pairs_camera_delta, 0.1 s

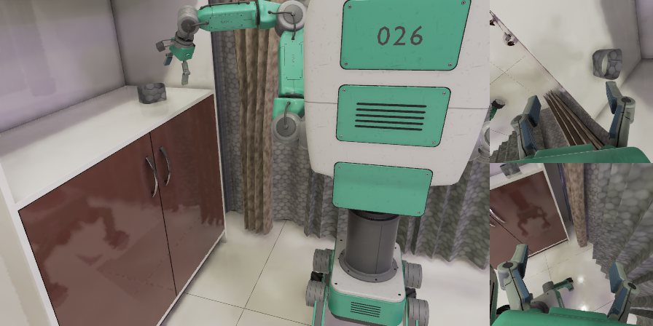R 524 -213 1399, -67 26 70, 73 5 68, 116. L -257 -333 1369, -33 63 70, -63 -70 34, 100. Base. Camera 1295, -4 -90 -42

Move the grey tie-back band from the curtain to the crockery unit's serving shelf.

R: position x=-1 y=+0 z=+1 rotation rx=+0.0 ry=+0.0 rz=-0.1 | L: position x=-2 y=+1 z=+2 rotation rx=-0.3 ry=+0.1 rz=-0.2 | base forward=+0 left=+0 turn_left=+0.0
